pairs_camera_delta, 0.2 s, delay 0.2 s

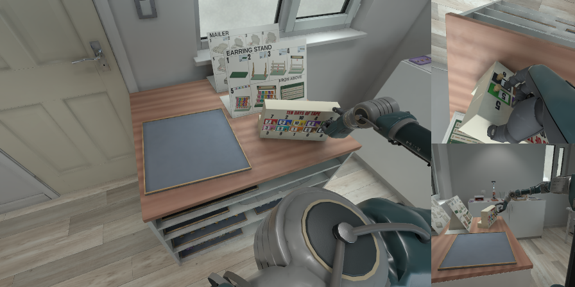R 437 -93 710, 7 -53 84, -2 85 53, 41, tips 13 14 126, 15 96 125, 6 44 74, -10 40 66, -21 39 60. Base. Head -50 48. Camera 1421, 0 -67 -74

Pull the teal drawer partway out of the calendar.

position x=-9 y=+14 z=-24 rotation rx=-4.6 ry=-1.8 rz=-6.3 grip=-3 thumb thumb_x=+1 thumb_y=+0 thumb_z=-2 index index_x=-1 index_y=-8 index_z=+0 middle middle_x=+0 middle_y=+0 middle_z=+0 little little_x=+0 little_y=+0 little_z=+0 | base forward=+0 left=+0 turn_left=+0.0
